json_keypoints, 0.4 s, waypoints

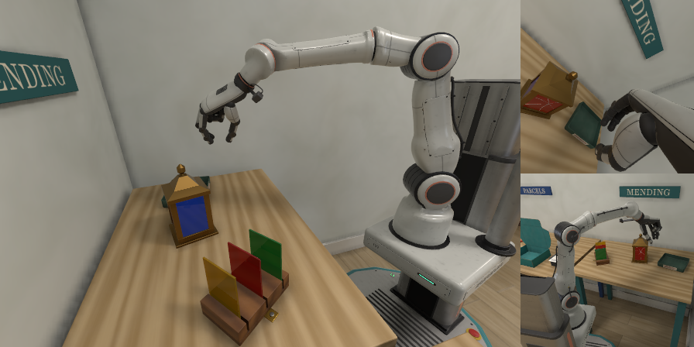R 551 -447 266, -8 -38 -92, 89 -44 10, 39, tips 21 36 176, 34 97 178, 9 97 178, -14 57 94, -30 55 85. Camera 804 326 473, -42 -81 -40, -88 48 -5
{"arm": {"points": [560.7, -402.1, 377.2, 524.3, -434.2, 263.5, 577.0, -460.6, 269.5], "thumb": [21.0, 36.4, 176.2], "index": [33.8, 96.9, 178.0], "middle": [9.1, 97.1, 178.1], "ring": [-14.2, 56.9, 93.8], "little": [-30.4, 55.3, 84.8]}}

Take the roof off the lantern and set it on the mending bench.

{"arm": {"points": [693.3, -304.9, 387.6, 662.7, -361.2, 281.9, 722.3, -362.6, 282.2], "thumb": [21.1, 36.1, 176.2], "index": [33.8, 97.1, 178.1], "middle": [9.1, 97.1, 177.8], "ring": [-14.3, 57.1, 94.1], "little": [-30.2, 55.4, 84.6]}}
